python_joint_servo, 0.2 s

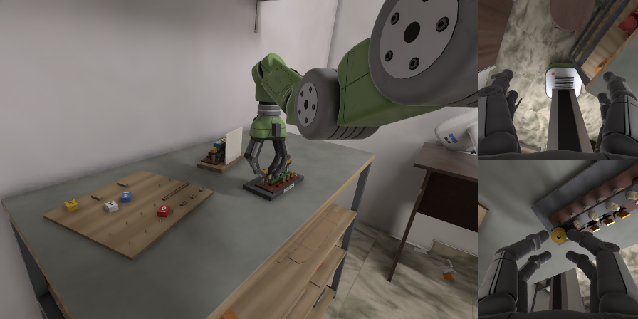R joints 69 -26 77 50 127 138 -151, 203 -534 74, -6 11 -99, -87 -49 0, 25, tips 19 -21 146, 18 20 147, -18 20 146, -18 -19 146. L joints -18 -22 84 56 105 165 -148, 452 78 190, 0 0 -100, 0 -100 0, 126, tips 18 74 147, 18 -74 147, -18 -74 147, -18 74 147. Torso joints 805. Base. Camera 190 102 357, 13 -92 -37, -99 -16 6
right.servo_j([1.213, -0.455, 1.348, 0.867, 2.216, 2.400, -2.634])
right.gripper.move(0.025)
right.move_thumb(0.019, -0.021, 0.146)
right.move_index(0.018, 0.020, 0.147)
right.move_middle(-0.018, 0.020, 0.146)
right.move_ring(-0.018, -0.019, 0.146)
left.servo_j([-0.308, -0.380, 1.470, 0.974, 1.828, 2.880, -2.576])
left.gripper.move(0.126)
left.move_thumb(0.018, 0.074, 0.147)
left.move_index(0.018, -0.074, 0.147)
left.move_middle(-0.018, -0.074, 0.147)
left.move_ring(-0.018, 0.074, 0.147)
torso.move(0.805)
base.move(0.000, 0.000, 0.000)

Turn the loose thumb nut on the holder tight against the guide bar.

right.servo_j([1.213, -0.456, 1.350, 0.865, 2.214, 2.398, -2.647])
right.move_middle(-0.018, 0.020, 0.147)
